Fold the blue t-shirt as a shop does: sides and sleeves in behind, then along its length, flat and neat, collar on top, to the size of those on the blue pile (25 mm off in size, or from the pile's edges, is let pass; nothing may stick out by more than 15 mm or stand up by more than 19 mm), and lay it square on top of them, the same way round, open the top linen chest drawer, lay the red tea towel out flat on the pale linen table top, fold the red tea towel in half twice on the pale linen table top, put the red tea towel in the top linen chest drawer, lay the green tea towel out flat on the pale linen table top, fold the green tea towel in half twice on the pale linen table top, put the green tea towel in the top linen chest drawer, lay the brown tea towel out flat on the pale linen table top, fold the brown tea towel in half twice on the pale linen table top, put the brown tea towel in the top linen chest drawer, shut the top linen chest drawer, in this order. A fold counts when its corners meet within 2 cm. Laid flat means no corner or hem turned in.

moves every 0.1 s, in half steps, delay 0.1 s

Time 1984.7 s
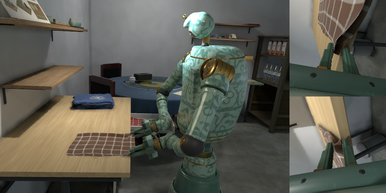C515 R486647560407538498538593501013e536592625 L489647505407537498537593501012e550598441

R504506498500500500496 L504506501500500500496
R504506498 L506506500
R504506501500500500495 L504504498500500500495
R504506501 L503504500
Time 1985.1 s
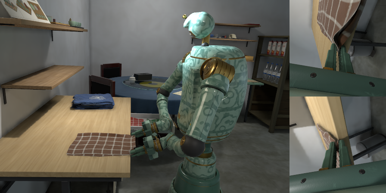C515 R487648560407538498538593501004e537593625 L489648505407537498537593501003e551598442

R503504500 L503508500
R501502499
hold
hold
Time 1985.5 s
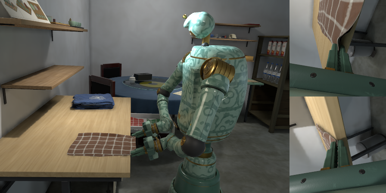C515 R487649560407538498538593501004e537593625 L489648506407536498536593501003e551598442

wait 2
R494496500 L499502499500502494500
R489490500501500496500 L493496499500502492500
R484484499500500494500 L486490500500500492500
R482480499500500494500 L480484501500500492500
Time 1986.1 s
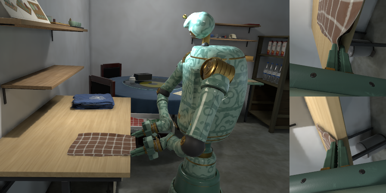C515 R486647560408539498539592501004e536592625 L489647506408539499539592501003e550597441

R477478501501500490500 L476478499500500489500
R475472501500500486500 L469470498500500486500e471480489
R473470499500500483500 L469470498500500483500e469478490
R470466499501500482500 L469466498501500482500
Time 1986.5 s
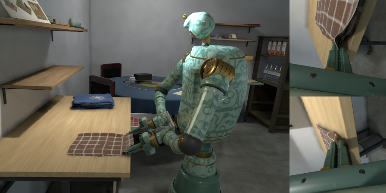C515 R481643560412547498547588501004e532587628 L483643505412547498547588501003e545594439

R470466499501500482500 L470466499501500482500
R472470498499500480500e468466508 L470468499499500480500
R474474498499500477500 L473474499501500479500
R476478499501500476500 L476478499501500476500
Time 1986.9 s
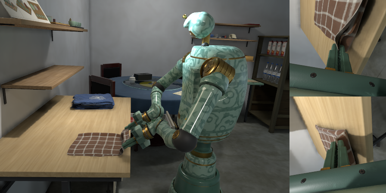C515 R475636560419559499559581501004e526581629 L477636505419559499559581501003e539590437

R477480501501498476500 L479482499501500476500
R480482501499498477500 L479482502501500476500
R480482501499500477500 L479482502501500476500
R480486501501500476500 L480484501501500476500
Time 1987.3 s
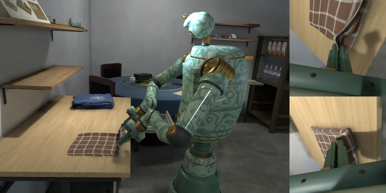C515 R470632560431572498572569501004e521575630 L472632505431572499572569501003e534586438

R482486499501500476500 L482486499501498476500
R484488499501500479500 L484488499501498479500
R490492499500500486500 L492492500500500486500
R497496500500500494500 L497496500
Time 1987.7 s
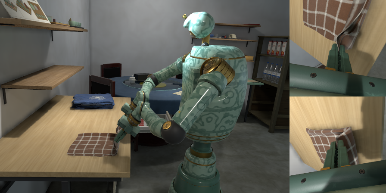C515 R466630560443582499582557502004e517571629 L468630505443582499582557502003e529584440

hold
hold
R500500500
hold
B503500500
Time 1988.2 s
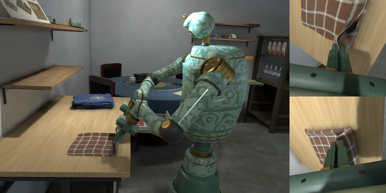C515 R466630560444583499583556502004e517571629 L468630505444583499583556502003e529584440

B508500500
B513501500
B516502500
B519502500
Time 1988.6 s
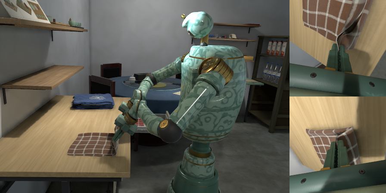C515 R462630560444583499583556502004e512571628 L464630505444583499583556502003e524584440

B523502501
B525502501
B527502500
B528502500
